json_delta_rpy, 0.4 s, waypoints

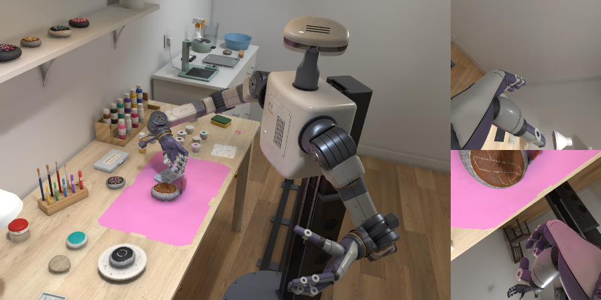R 403 -207 168, 21 97 -7, -71 11 -70, 7, tips 17 31 106, 18 63 108, 6 44 74, -10 40 66, -21 39 60. L 313 503 402, 91 -37 17, -41 -81 42, 96, tips 15 12 123, 21 -106 124, 4 -106 125, -13 -107 122, -28 -104 102. Base. Camera 717 1039 1030, -32 -80 -51, -94 33 8

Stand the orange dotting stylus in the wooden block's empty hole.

{"right": {"position": {"x": -24.4, "y": -39.0, "z": -41.2}, "rotation": {"roll": -12.9, "pitch": 22.0, "yaw": -9.6}, "thumb": {"thumb_x": 0.0, "thumb_y": -0.2, "thumb_z": 0.1}, "index": {"index_x": -0.2, "index_y": 0.1, "index_z": 0.0}, "middle": {"middle_x": 0.0, "middle_y": 0.0, "middle_z": 0.1}, "ring": {"ring_x": -0.1, "ring_y": 0.1, "ring_z": -0.6}, "little": {"little_x": 0.2, "little_y": 0.0, "little_z": 0.1}}, "base": {"forward": 0.1, "left": 0.1, "turn_left": 0.0}}
